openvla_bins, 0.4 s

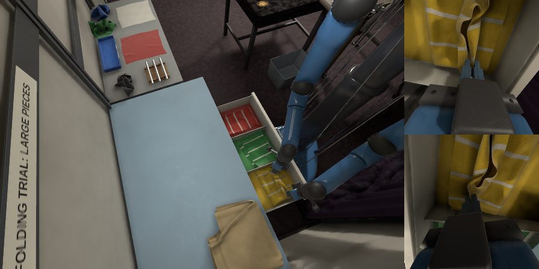R 419 208 1101, 2 57 82, -68 61 -41, 3. L 479 321 1038, -7 35 94, 94 -30 18, 9. Base. Camera 1826, -4 -41 -91

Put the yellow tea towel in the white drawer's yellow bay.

136 126 131 131 136 121 0 135 126 131 133 138 124 14 128 128 128
